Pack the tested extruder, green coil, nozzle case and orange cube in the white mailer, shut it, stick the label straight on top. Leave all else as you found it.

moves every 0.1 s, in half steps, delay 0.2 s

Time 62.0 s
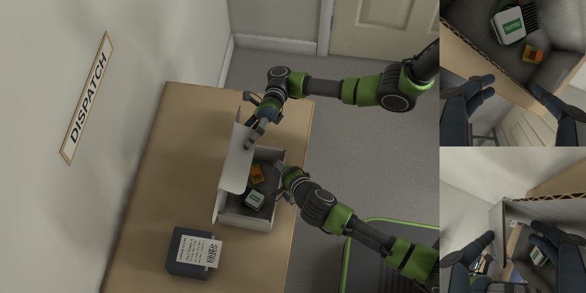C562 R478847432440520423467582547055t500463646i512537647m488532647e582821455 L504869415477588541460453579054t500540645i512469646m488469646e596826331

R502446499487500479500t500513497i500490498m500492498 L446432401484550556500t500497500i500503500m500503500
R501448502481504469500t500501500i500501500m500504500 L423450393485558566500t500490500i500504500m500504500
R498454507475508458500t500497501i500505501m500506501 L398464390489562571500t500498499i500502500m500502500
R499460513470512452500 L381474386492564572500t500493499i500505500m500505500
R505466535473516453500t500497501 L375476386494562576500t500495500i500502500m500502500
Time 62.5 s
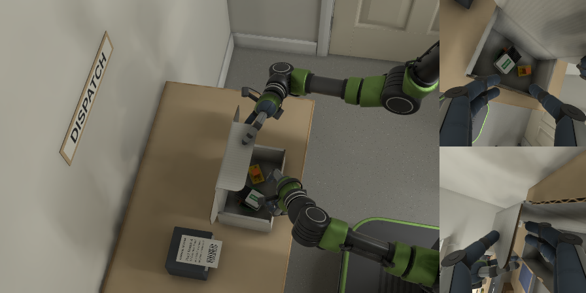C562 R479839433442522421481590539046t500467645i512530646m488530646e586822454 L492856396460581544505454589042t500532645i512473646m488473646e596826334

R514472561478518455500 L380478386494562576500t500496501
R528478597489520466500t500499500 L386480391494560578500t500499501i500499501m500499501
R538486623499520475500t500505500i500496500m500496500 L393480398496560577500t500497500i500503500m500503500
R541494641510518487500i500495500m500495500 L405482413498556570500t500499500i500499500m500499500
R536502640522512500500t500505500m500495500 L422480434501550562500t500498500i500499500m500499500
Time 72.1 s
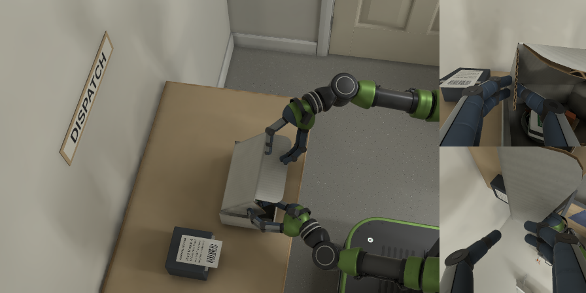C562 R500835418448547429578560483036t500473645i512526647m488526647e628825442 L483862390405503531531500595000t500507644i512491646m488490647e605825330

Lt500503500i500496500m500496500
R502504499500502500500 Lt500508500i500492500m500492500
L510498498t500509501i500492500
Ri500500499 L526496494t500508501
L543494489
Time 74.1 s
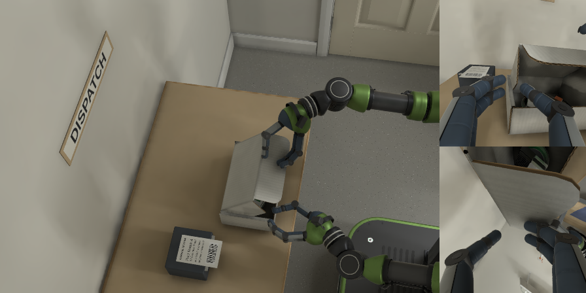C562 R499839418448547428579559481036t500473645i512526647m488526647e627825442 L497861380405503531531500595023t500521645i512480647m488480647e620821329

L369494442520528496500
L339484457520538492500
L329472465517546484500
L334462482505548470500
L349458504490548454500
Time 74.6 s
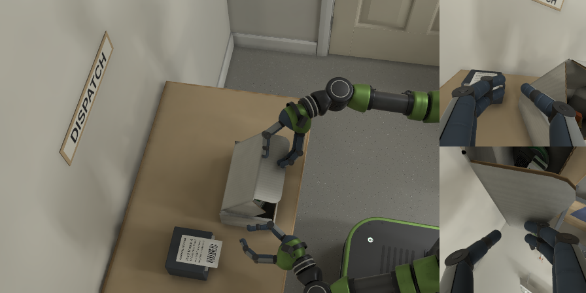C562 R499839418448547428579559481036t500473645i512526647m488526647e627825442 L469858369414502552551486585024t500521645i512480647m488480647e592826337

L386470543470536441500
L425484577454520432500
L463496614444504430500
L483500636443494426500
L495506650446496424500
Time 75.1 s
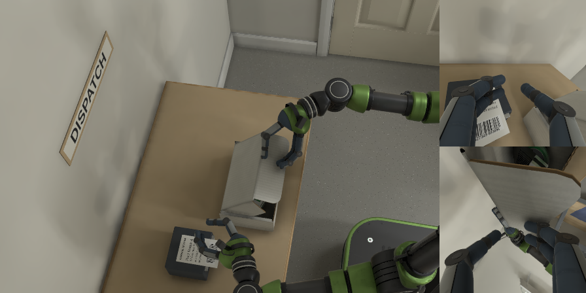C562 R498839418448547428579559481036t500473645i512526647m488526647e627825442 L450856382436549560559481579024t500521645i512480647m488480647e562823335

L499516653451500420500
L507524652452502418500
L518528648450500419500
L535528641448492428500
L546532628447486442500
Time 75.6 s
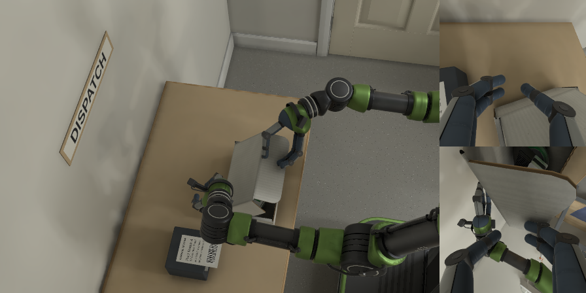C562 R499839418448547428579559481036t500473645i512526647m488526647e627825442 L451860409472589537549480585024t500521645i512480647m488480647e541813350

L551546596457486461500
L549558563470488478500
L542558529
L533546508494496496500
Ri500499500 L520528496
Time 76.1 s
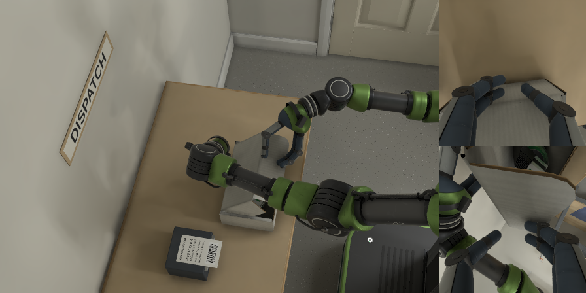C562 R499839418448546428579559481036t500473645i512526647m488526647e627825442 L461872428497600508537493593024t500521645i512480647m488480647e531801366

L511514496
hold
hold
Ri500501500
hold
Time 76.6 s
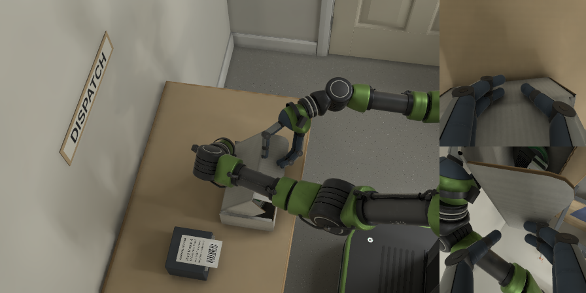C562 R499839418448547428579559481036t500473645i512525647m488526647e627825442 L462874427497600508537493593024t500521645i512480647m488480647e532802366

R498510501500498500500
R491528506500496500500
R486546508
R482558509500496500500
R486564508500496500500
R494564507i500502501
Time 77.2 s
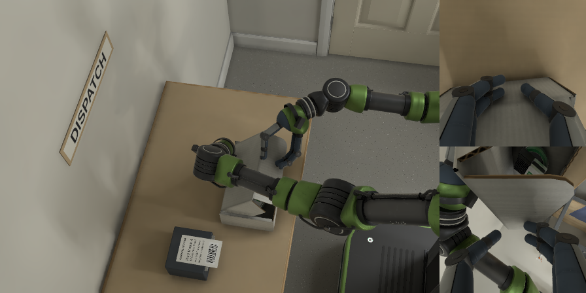C562 R497844419449546427579559482036t500473645i512525646m488526647e624826442 L462874427497600508537493593024t500521645i512480647m488480647e532802366

R503564503
R508560499
R516554498502500499500
R523548497500500496500
R526538500498500490500i500498499
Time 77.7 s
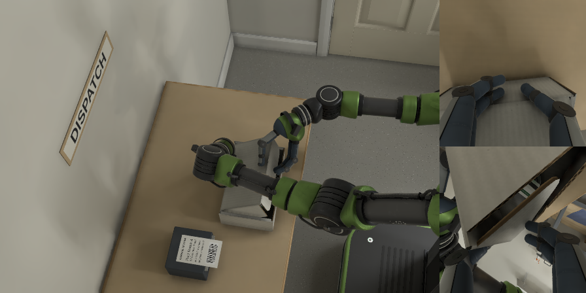C562 R497857420451546426579558483038t500472645i512528647m488526647e622826442 L462874427497600508537493593024t500521645i512480647m488480647e532802366

R527526504498500484500t500502500i500497499
R528520506496500480500t500495500i500504499m500507500
R533520506497500475500t500495500
R531528503495500476500t500495500 L498490501
R530542499496500480500 L492474501
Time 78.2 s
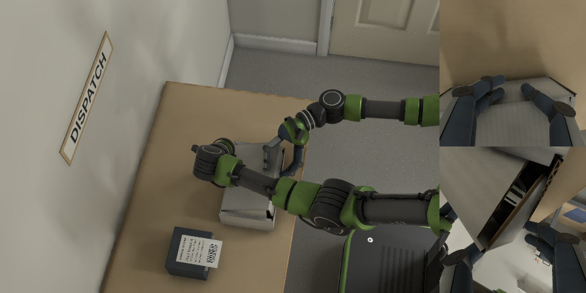C562 R501863420455549426584551483045t500467646i512529647m488529647e625826441 L462874427497600508537493593024t500521645i512480647m488480647e532802366

R525554497497500486500 L485456495498506505500
R518556497t500503499 L484442483494516513500
R512546497t500504499 L491442461489530526500
Rt500505499 L496454437481544540500
L502466413476554548500
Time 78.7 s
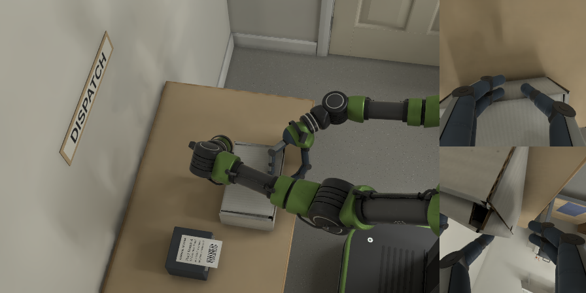C562 R506872420460552424589541482054t500462646i512533646m488533647e625825441 L460868426493600507542496591024t500521645i512480647m488480647e533803365

R504504499t500505500 L505474393471560557500
L506482375468562560500
Rt500507500 L512488362467562563500
L519492353465562563500
Rt500508499 L528496349465562563500
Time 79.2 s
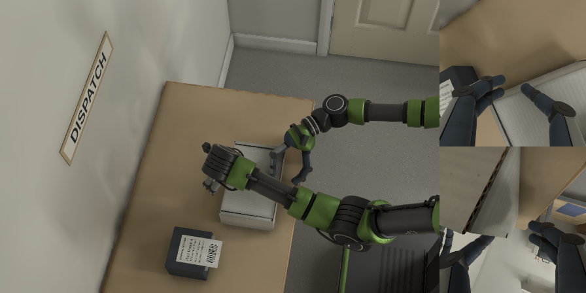C562 R506874420460552424589542482053t500462646i512533646m488533647e625826441 L459862406459591500568531567024t500521645i512480647m488480647e549816355

Rt500508499 L531502350462562562500
Rt500509499 L530508359460562561500
L526514376460558557500
Rt500509499 L520520398462552552500
Rt500510499 L511530420466544544500
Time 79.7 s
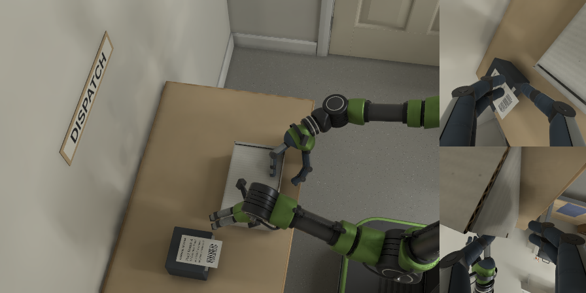C562 R506874420460552424589542481052t500463646i512533646m488533647e625826441 L462861377424565507565573524024t500521645i512480647m488480647e576826340

L502540445472534533500
L497538467481522523500
Rt500510499 L497526482490512513500
hold
hold
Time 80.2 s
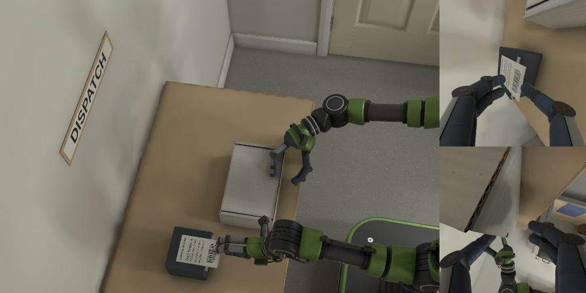C562 R506874420460552424589542481051t500465646i512533646m488533647e624826441 L463868363413546518545589492024t500521645i512480647m488480647e588826336

Rt500510498
hold
R506502498t500509499i500496500m500496500 L501500502
R504484499t500506500i500495500m500495500 L496514501
R502462499m500495500 L488528503t500496500i500504500m500505500
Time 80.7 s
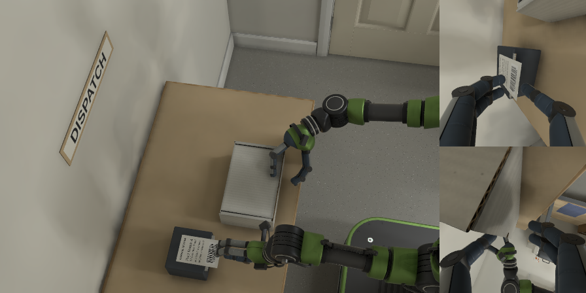C562 R506874420460552424589542481050t500466646i512532646m488533647e624826441 L463868363413545518544589491024t500521645i512480647m488480647e588826336

R495444504505496502500t500505500i500495500m500495500 L478526504t500495500i500505500
R489438511513490510500t500505500i500495500m500495500 L470518505t500495500i500505500m500505500
R484444519522484517500t500505500i500495500m500495500 L476506505t500495500i500505500m500505500
R476454527529476525500t500505500i500495500m500495500 L486500503t500495500i500505500m500505500
R473460534536472531500t500505500i500495500m500495500 L496496501t500495500i500505500m500505500
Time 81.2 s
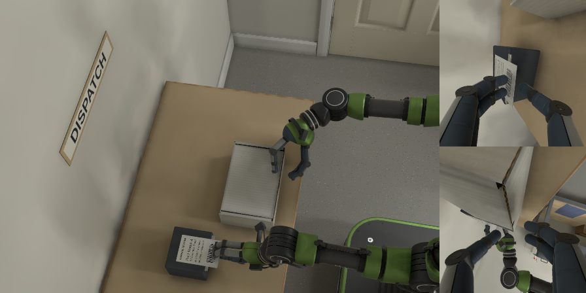C562 R505864422462556426587547490032t500475646i512524646m488524647e625826441 L458873364413545518544589491012t500515645i512486647m488486647e584826337

R472464537539470534500t500505500i500495500m500495500 L498492501t500495500i500505500m500506500
R472464537539470534500t500505500i500495500m500495500 L500490500t500495500i500505500m500506500
R470466538539468534500t500505500i500495500m500495500 L500490500t500495500i500506500m500506500
R465468537539466534500t500505500i500495500m500495500 L500490500t500497500i500503500m500502500
R459472538540464531500t500505500i500495500m500495500 L500492500t500496498i500503498m500504498
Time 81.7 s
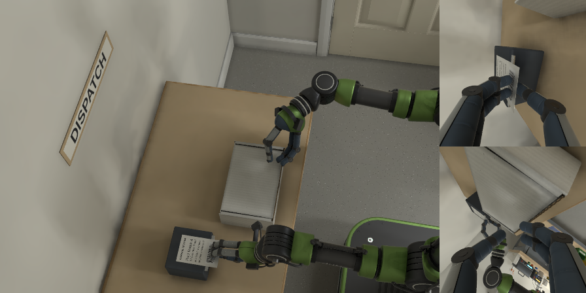C562 R498857430462566435573564523018t500482646i512517646m488517647e615826443 L458871364413545518544589491000t500509646i512492647m488492648e583826337

R450478537538462526500t500505500i500495500m500495500 Lt500493496i500505497m500507496
R440486534536460520500t500505500i500495500m500495500 L502494499t500490495i500508496m500509496
R433492533535458516500t500505500i500495500m500495500 L508480499t500491495m500508496
R430498530533458513500t500505500i500495500m500495500 L514462497t500491496m500509496
R435500526530462510500t500505500i500495500m500495500 L526442494499500498500
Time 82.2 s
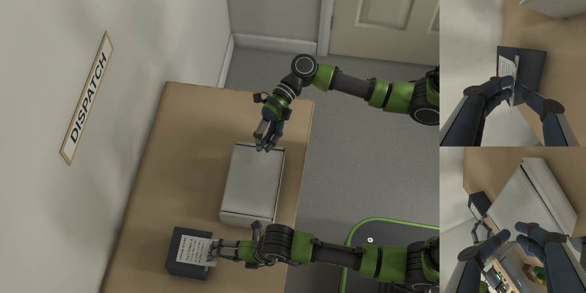C562 R488854437466575443553565554005t500489646i512511647m488511647e598825449 L457870364413545518544589491000t500507645i512493646m488493647e583826337

R445500520524468506500t500504500i500495500m500495500 L535428495i500508496
R464500512515478505500t500503499i500498499m500498499 L544418502499500496500
Rt500506497i500496498m500495498 L552414516
Rt500510496i500493497m500493497 L554422545499500496500i500508497
Rt500510495i500492497m500492497 L556438577
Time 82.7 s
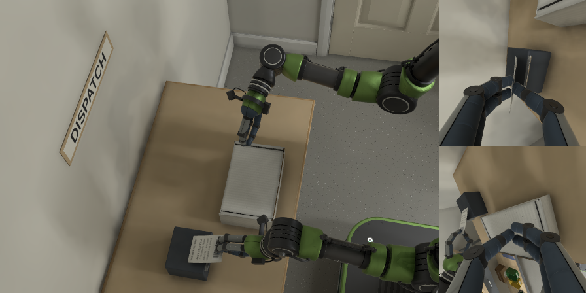C562 R478855441474581448537558573000t500495645i512505646m488506646e581821454 L464856364413547518546588491000t500506644i512494646m488494646e588826336

Rt500503499i500497499m500497499 L551458607499500498500
Rt500501500i500499500m500499500 L546474626499500498500
L541484636
L541490641501502497500
L541492636
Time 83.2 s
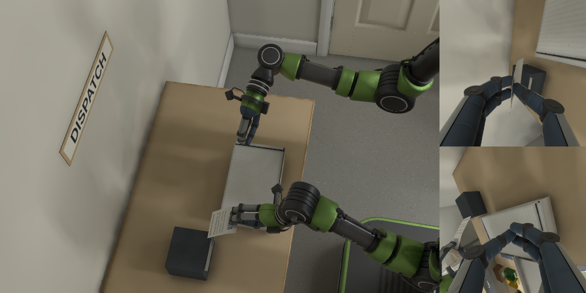C562 R478855441474582448536558573000t500496645i512505646m488505646e581821455 L474847385414549517548587490000t500507644i512494646m488494646e587826337

Rt500502499 L542494627501502497500
L544500610
L545508592
L545514570
L542518552
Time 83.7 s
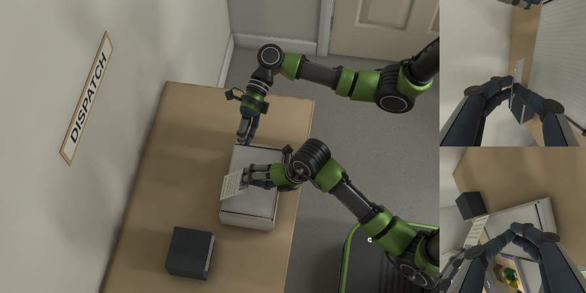C562 R478855441474582448536558573000t500496645i512505646m488505646e581821455 L482847410415550517549587490000t500507644i512494646m488494646e581826343

L530514531
hold
hold
hold
hold
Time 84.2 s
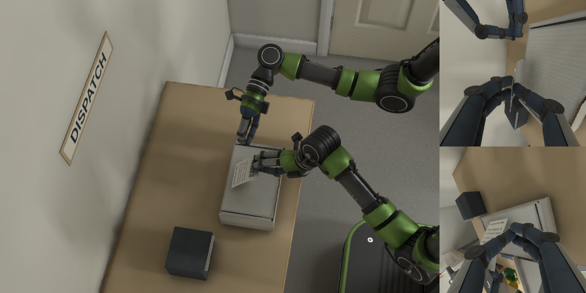C562 R478855441474582448536558573000t500496645i512505646m488505646e581821455 L487850417415550518549587490000t500507644i512494646m488494646e581826345

hold
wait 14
Lt500493498i500509496
hold
hold
hold
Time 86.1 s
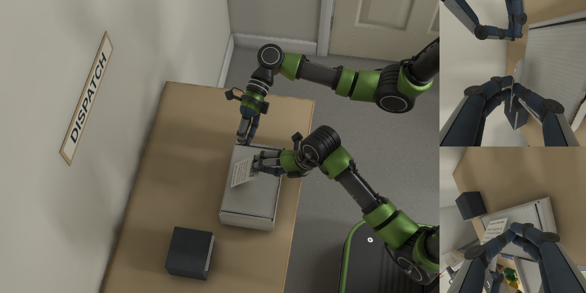C562 R478855441474582448536558573000t500496645i512505646m488505646e581821455 L488850417415550518549587490000t500507645i512494646m488494646e581826344

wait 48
L506512498
L511526496
L515538494502500499500
L517542493
L519542494
